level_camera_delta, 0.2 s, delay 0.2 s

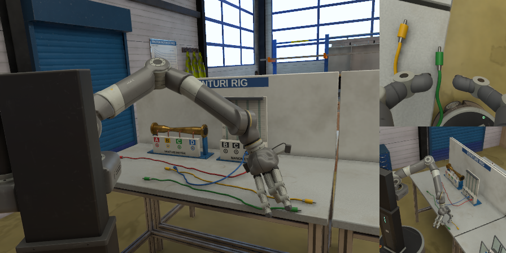R 276 431 871, 42 88 -22, -36 -6 -93, 27, tips 0 -26 158, 30 125 157, 0 24 160, -30 124 157. Base. Camera 479, -1 20 98, 100 6 0

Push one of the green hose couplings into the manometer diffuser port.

R502503500500499500501t500500500i500499501m500500500r500500500 B500500500
